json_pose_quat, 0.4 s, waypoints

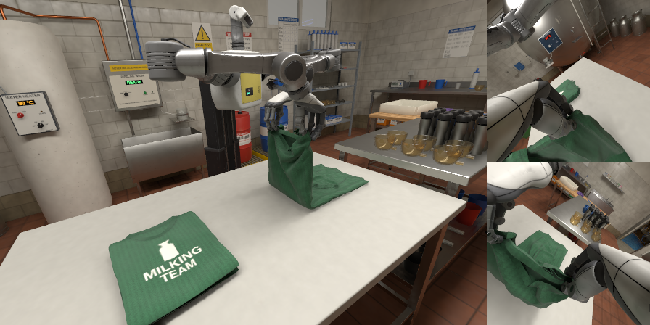R 530 -367 1107, -3 -6 -100, 48 87 -7, 1, tips 18 44 133, 25 62 135, 6 62 135, -11 57 131. L 368 -276 1107, -6 -10 -99, 47 87 -12, 1, tips 17 -44 134, 25 -61 136, 7 -61 136, -11 -55 132. Base. Camera 728 -1073 1308, -50 78 -37, 85 52 -7
{"right": {"position": [0.530, -0.367, 1.107], "rotation": [0.009, -0.248, -0.968, 0.033], "gripper": 0.001, "thumb": [0.018, 0.044, 0.133], "index": [0.025, 0.062, 0.135], "middle": [0.006, 0.062, 0.135], "ring": [-0.011, 0.057, 0.131]}, "left": {"position": [0.368, -0.276, 1.107], "rotation": [0.014, -0.246, -0.967, 0.058], "gripper": 0.001, "thumb": [0.017, -0.044, 0.134], "index": [0.025, -0.061, 0.136], "middle": [0.007, -0.061, 0.136], "ring": [-0.011, -0.055, 0.132]}, "base": [0.000, 0.000, 0.000]}

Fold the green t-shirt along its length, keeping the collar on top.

{"right": {"position": [0.517, -0.390, 1.107], "rotation": [0.010, -0.256, -0.966, 0.033], "gripper": 0.000, "thumb": [0.019, 0.057, 0.128], "index": [0.024, 0.053, 0.132], "middle": [0.006, 0.057, 0.133]}, "left": {"position": [0.357, -0.295, 1.108], "rotation": [0.013, -0.258, -0.964, 0.061], "gripper": 0.000, "thumb": [0.018, -0.059, 0.128], "index": [0.023, -0.051, 0.131], "middle": [0.006, -0.055, 0.133], "ring": [-0.011, -0.054, 0.131]}, "base": [0.004, 0.011, 0.023]}
